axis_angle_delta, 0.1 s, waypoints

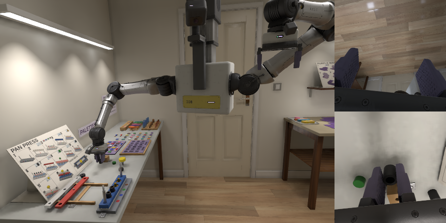R 280 -606 826, 0 0 -100, 36 -93 0, 21. L 342 336 1347, 0 0 -100, 0 -100 0, 94. Base. Camera 1069 288 1333, -88 -44 -19, -44 90 -5

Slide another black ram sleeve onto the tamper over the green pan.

right position: 2.0 3.3 2.8; rotation: -0.16 0.13 0.98 0.1; gripper: 1.6
left position: 0.0 0.0 0.0
base: 0.0 0.0 0.0
